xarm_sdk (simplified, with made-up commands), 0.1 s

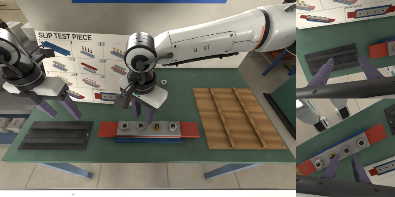R 369 16 902, -1 1 -100, 59 81 0, 40. L 375 292 914, 0 0 -100, -8 -100 0, 80. Base. Head 0 53. Camera 144 0 1309, 61 0 -80, 0 -100 0
right.set_servo_cartesian([369.3, 16.2, 901.9, 180.0, -0.7, 144.2])
right.set_gripper_position(265)
left.set_servo_cartesian([374.9, 292.4, 913.9, -179.9, -0.1, -4.8])
left.set_gripper_position(530)
base.move(0.0, 0.0, 0.0)
head.move(0.0, 52.7)

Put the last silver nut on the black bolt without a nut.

right.set_servo_cartesian([394.0, -2.4, 900.5, 180.0, -1.8, 169.6])
left.set_servo_cartesian([375.0, 292.2, 914.0, -179.9, -0.1, -4.8])
